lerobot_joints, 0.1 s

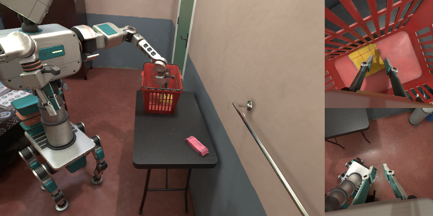R joints 114 36 -87 124 -109 105 11, 425 -120 369, 18 10 -98, 69 -72 6, 30. L joints 90 99 -112 101 -120 67 -7, 381 697 69, 18 10 -98, 11 -99 -8, 42. Torso joints 294. Camera 1175 -363 896, -49 65 -58, 75 65 9
{"right_j1.pos": 114.5, "right_j2.pos": 36.5, "right_j3.pos": -87.3, "right_j4.pos": 123.8, "right_j5.pos": -108.9, "right_j6.pos": 105.5, "right_j7.pos": 10.7, "right_grip.pos": 21, "left_j1.pos": 90.2, "left_j2.pos": 99.3, "left_j3.pos": -112.5, "left_j4.pos": 100.7, "left_j5.pos": -119.8, "left_j6.pos": 66.6, "left_j7.pos": -6.7, "left_grip.pos": 29, "t1.pos": 294.3}

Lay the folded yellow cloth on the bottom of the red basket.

{"right_j1.pos": 114.4, "right_j2.pos": 36.5, "right_j3.pos": -87.3, "right_j4.pos": 123.8, "right_j5.pos": -108.9, "right_j6.pos": 105.5, "right_j7.pos": 10.7, "right_grip.pos": 21, "left_j1.pos": 89.2, "left_j2.pos": 96.9, "left_j3.pos": -109.8, "left_j4.pos": 101.4, "left_j5.pos": -120.8, "left_j6.pos": 71.7, "left_j7.pos": -16.6, "left_grip.pos": 33, "t1.pos": 294.3}
